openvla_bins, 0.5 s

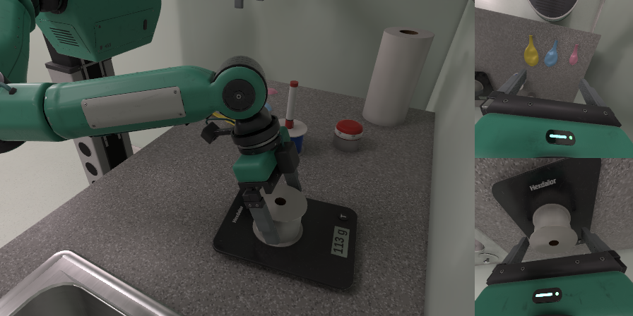R 74 82 497, 34 84 42, 41 -54 73, 110. L 32 -402 785, 0 81 59, 48 -51 71, 110. Camera 420, 0 -81 -58

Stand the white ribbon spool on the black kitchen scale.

106 72 100 128 128 128 255 128 128 128 128 128 128 255
